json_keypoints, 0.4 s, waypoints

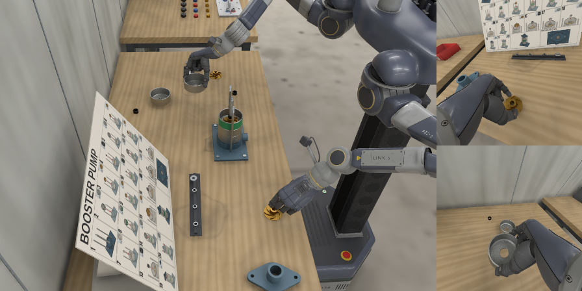R 578 -178 161, 25 30 -92, 76 -65 0, 56, tips 15 -4 125, 15 92 127, 7 43 64, -10 41 57, -22 41 52. L 340 313 55, 22 -32 -92, -82 -57 1, 19, tips 15 -23 125, 15 -70 125, 6 -44 74, -10 -40 66, -21 -39 59. Base. Camera 586 985 959, -6 -71 -70, -100 7 2
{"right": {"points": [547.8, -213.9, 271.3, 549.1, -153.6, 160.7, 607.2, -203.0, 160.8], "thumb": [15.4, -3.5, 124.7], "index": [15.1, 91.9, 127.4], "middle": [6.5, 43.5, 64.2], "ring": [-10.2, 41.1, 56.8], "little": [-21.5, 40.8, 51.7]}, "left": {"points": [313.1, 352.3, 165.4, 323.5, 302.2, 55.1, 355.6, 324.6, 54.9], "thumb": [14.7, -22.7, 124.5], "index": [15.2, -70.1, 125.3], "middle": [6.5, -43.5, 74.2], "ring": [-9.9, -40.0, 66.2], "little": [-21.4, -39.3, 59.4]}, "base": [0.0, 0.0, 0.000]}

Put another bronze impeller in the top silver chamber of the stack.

{"right": {"points": [514.5, -137.0, 330.8, 528.2, -82.0, 220.6, 569.7, -127.9, 220.2], "thumb": [16.4, 20.5, 125.7], "index": [15.6, 79.9, 128.4], "middle": [6.5, 44.3, 62.9], "ring": [-10.2, 42.9, 55.9], "little": [-21.0, 40.6, 51.8]}, "left": {"points": [312.7, 352.6, 165.3, 323.3, 302.5, 55.1, 355.1, 324.8, 54.8], "thumb": [14.9, -22.3, 124.3], "index": [15.0, -70.4, 125.3], "middle": [6.4, -43.1, 73.9], "ring": [-10.2, -40.0, 65.6], "little": [-21.2, -39.3, 59.4]}}
